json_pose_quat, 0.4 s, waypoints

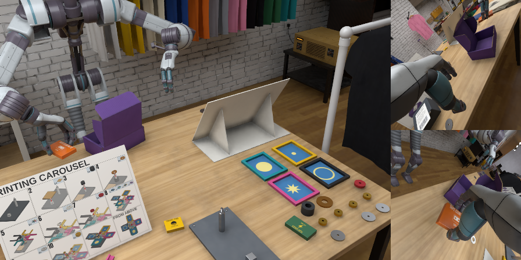R 764 -313 123, 20 6 -98, -37 93 -2, 66, tips 21 11 153, 30 96 155, 6 97 155. L 600 278 167, 13 0 -99, -82 57 -10, 85, tips 22 -6 154, 30 -111 154, 6 -111 154. Base. Camera 2092 -443 907, -74 42 -52, 52 85 -4
{"right": {"position": [0.764, -0.313, 0.123], "rotation": [0.103, -0.189, 0.977, 0.011], "gripper": 0.066, "thumb": [0.021, 0.011, 0.153], "index": [0.030, 0.096, 0.155], "middle": [0.006, 0.097, 0.155]}, "left": {"position": [0.600, 0.278, 0.167], "rotation": [0.057, -0.465, 0.883, -0.029], "gripper": 0.085, "thumb": [0.022, -0.006, 0.154], "index": [0.030, -0.111, 0.154], "middle": [0.006, -0.111, 0.154]}, "base": [0.000, 0.000, 0.000]}

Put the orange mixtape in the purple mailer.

{"right": {"position": [0.701, -0.242, 0.131], "rotation": [0.101, -0.141, 0.985, 0.014], "gripper": 0.051, "thumb": [0.022, 0.022, 0.153], "index": [0.030, 0.090, 0.154], "middle": [0.006, 0.093, 0.154]}, "left": {"rotation": [0.057, -0.465, 0.883, -0.028], "middle": [0.006, -0.110, 0.154]}}
